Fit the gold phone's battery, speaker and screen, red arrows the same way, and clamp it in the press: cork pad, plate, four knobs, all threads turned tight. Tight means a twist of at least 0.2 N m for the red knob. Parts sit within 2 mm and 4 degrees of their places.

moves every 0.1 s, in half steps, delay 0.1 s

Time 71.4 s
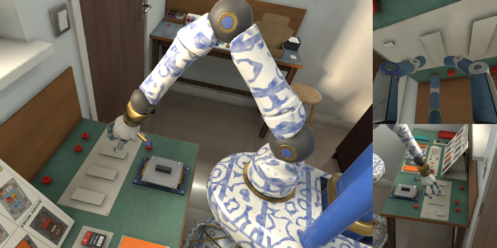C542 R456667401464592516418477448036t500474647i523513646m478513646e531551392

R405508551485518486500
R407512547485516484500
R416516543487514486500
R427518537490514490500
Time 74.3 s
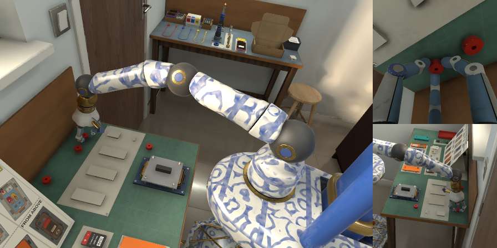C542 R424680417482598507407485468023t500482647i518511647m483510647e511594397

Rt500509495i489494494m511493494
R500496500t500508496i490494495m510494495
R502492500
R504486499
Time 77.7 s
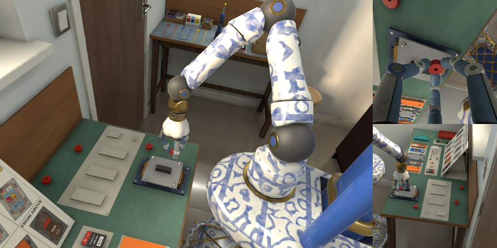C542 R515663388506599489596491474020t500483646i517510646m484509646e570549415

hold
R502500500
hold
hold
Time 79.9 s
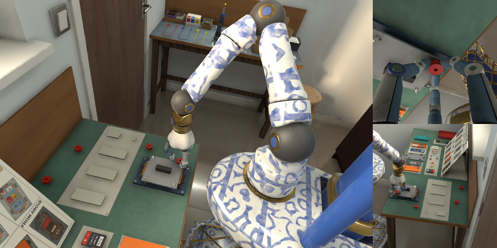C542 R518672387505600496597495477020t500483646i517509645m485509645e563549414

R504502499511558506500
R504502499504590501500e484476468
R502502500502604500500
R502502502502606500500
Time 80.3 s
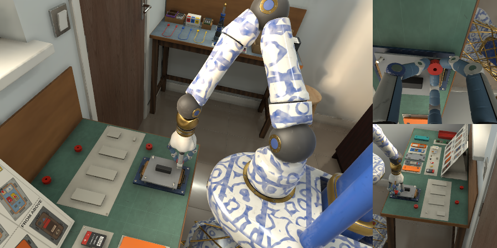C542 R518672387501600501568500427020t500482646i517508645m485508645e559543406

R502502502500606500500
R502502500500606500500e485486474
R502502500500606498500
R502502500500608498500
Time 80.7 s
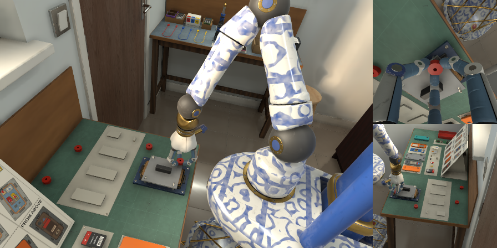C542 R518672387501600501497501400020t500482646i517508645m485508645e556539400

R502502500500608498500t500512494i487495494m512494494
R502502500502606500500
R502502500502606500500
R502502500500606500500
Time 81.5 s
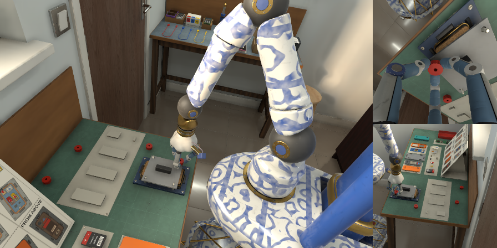C542 R519672387501600501400501505020t500483646i517509645m485509645e549535386

R500502500500606500500t500511495m511492495
R498502500500606500500
R498502500500608500500
R498502502500608500500
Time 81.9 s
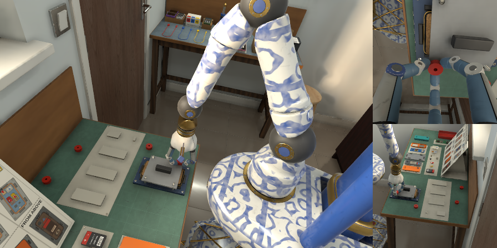C542 R519672386501600501434500575020t500483646i517509645m485508645e546534380

R498502502502606500500
R498502502502606500500
R498502502500606502500
R499502504500606502500
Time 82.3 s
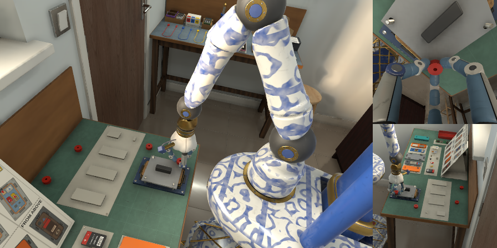C542 R519672386501600501506499600020t500482646i517508645m485508645e543533374

R499502504502606502500e489502484
R499504504502608500500
R501504504500608502500
R501502504502606502500
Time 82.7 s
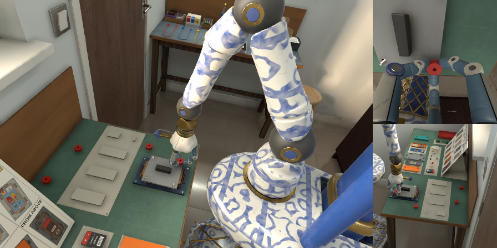C542 R519672386501600500576499565020t500482646i516508645m484507645e541534370

R501502506502606502500
R501504504502606502500t500513494i489495495m512495495
R501504506500606500500
R501502506500600500500
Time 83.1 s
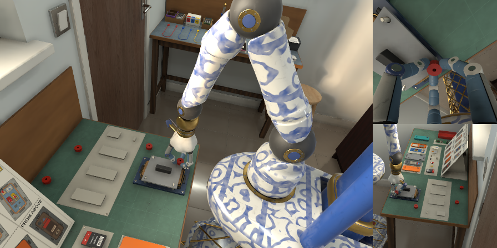C542 R519673386501600500600499492020t500482646i515508645m483507646e538534365

R501502506502564502500
Rt500513494i491494495m515495493
hold
hold
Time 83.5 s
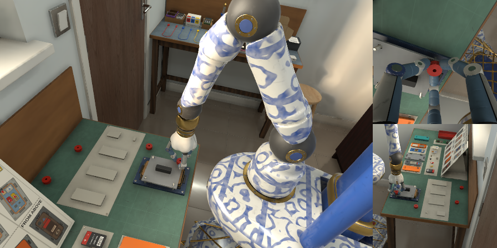C542 R518673386501600501594500465020t500483646i515509645m483508646e537534363

R500502502t500506497i495497498m508497497
R500500500500494500500t500499500i499500500m500499500
R500498500500484500500i501500500m499500500
R498498500500472500500t500498500i501500500m498501500
R498500500500442498500t500498500i502501500
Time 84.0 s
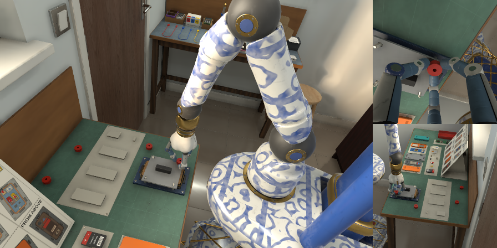C542 R518672386501600501596500473023t500481646i516510645m481508646e537534363

R500500500500410498500t500497500i502501500m498502500
R500500500500396500500t500497500i503501500m498502500
R500500500500394500500t500497500i502501500
R500498500500396500500i502501500m499502500
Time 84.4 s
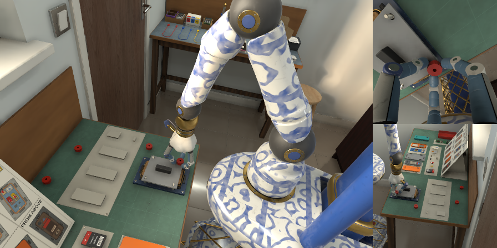C542 R518672386501600501592499539029t500478646i519511646m479510646e539534367

R500498500498396498500t500498500i502501501
R500500500498396498500e516500532
R500500500500396500500m500501500
R500500500500394500500i501500500
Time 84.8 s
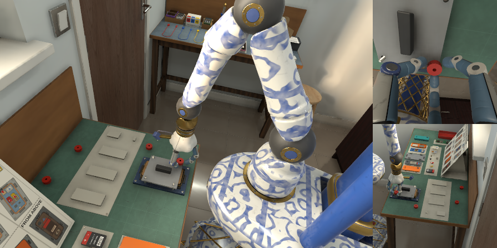C542 R518672386501600501537499593033t500475646i521512646m478512646e542533373

R500500498498394498500i501500500
R500500500498396498500
R500500500500396500500
R502500500500396500500
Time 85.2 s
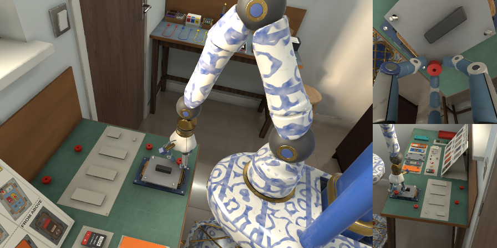C542 R518672386501600501459500591033t500475646i521512646m478512646e545534378

R502500500498396500500
R500500500498396498500
R500500500500396500500
R500500500500396500500
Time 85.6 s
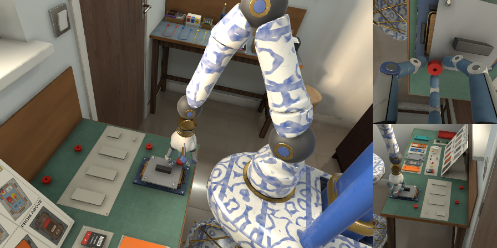C542 R519672386501600501410501543033t500475646i521512646m478512646e547534382

R502498498500396500500e518506533
R500498500500396500500
R500500500500396500500
R500500500500394498500
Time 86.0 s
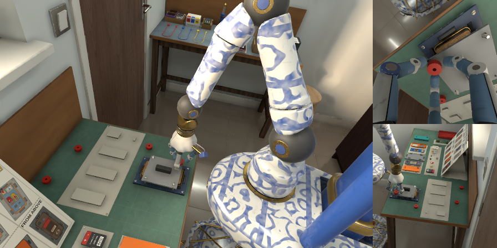C542 R519672387501600501410501457033t500475646i521512646m478512646e551536390

R502500500500394498500
R500500500498396500500
R500500500498396500500
R500500500500396500500
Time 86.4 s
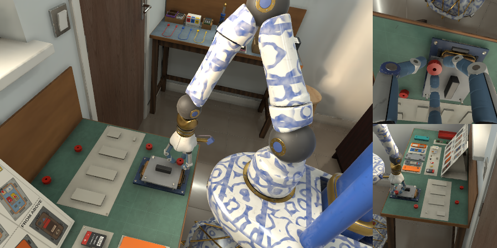C542 R519672386501600501468501405033t500475646i521512646m478512646e555538398

R500500500500394500500
R500500500500394500500
R502500500500396500500
R502498500500396500500e522520535
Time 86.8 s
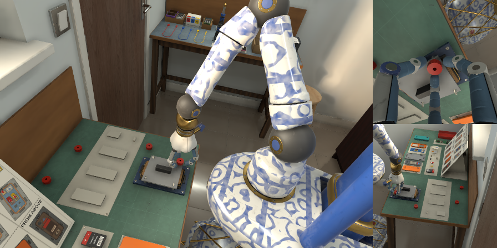C542 R519672387501600501546500411033t500475646i521512646m478512646e558542404

R500498500498402500500
R500500502498438500500
hold
hold
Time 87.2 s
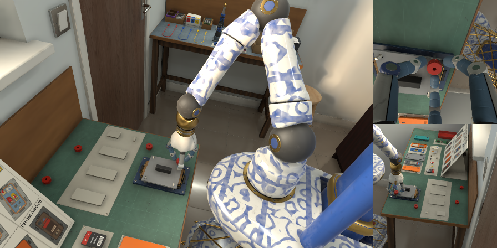C542 R519672387501600501587499450033t500475646i521512646m478512646e561545409

R500500500500500502500
hold
hold
Rt500502500i498499500m502499500
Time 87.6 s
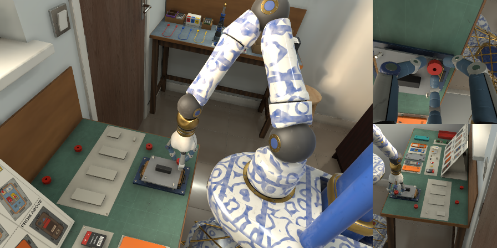C542 R519672387500600501587500450033t500475646i521512646m478512646e562545409

R500500500500502500500t500504500i496498500m504498500
R500500498500506498500t500504500
R500498498500510498500t500504500i496498500m504498500
R500498500500520500500t500504500i496498500m504498500
R500500500500536500500t500499500i496498500m504498500
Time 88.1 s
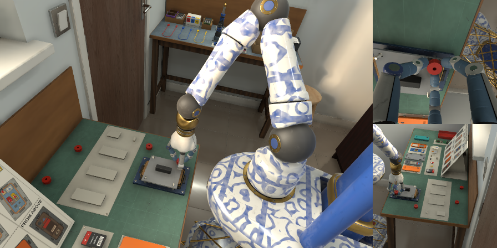C542 R519672386501600501585499447025t500479646i518510646m482510646e561545408

R502500500500566500500t500499500i500500499m504498500
R500500500502592500500t500504499i496498498m503498499
R500500500502602500500t500510497i490495495m509494495
R500500500500604500500t500513494i485492492m514491491e483486474
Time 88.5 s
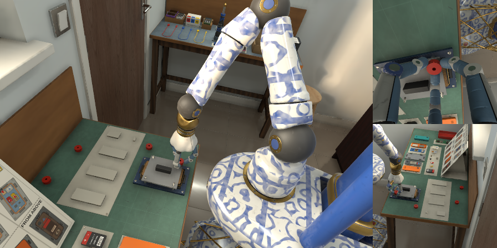C542 R519672386501600501552500414023t500479647i517509646m484510647e559542404

R500500500500604500500t500512494i485492492
R500500500500604500500
R500498500500604500500t500511495
R500498500500606500500
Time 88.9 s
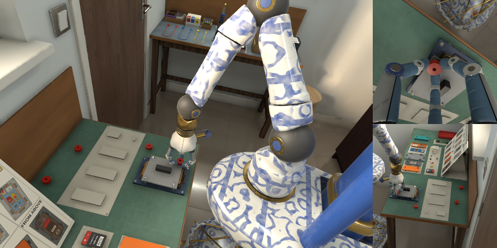C542 R519672386501600501476501403020t500481646i515509646m485509646e555538397

R500500500500606500500
R500500500500604500500
R500498500500604498500e487494474
R500500500500604498500
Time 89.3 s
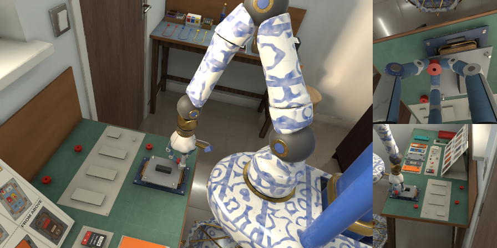C542 R518672386501600501409501458020t500481646i515509646m485510646e550535389

R500500500502604500500
R502498500502604500500
R502500500500604500500e490496477
R500500500500604500500
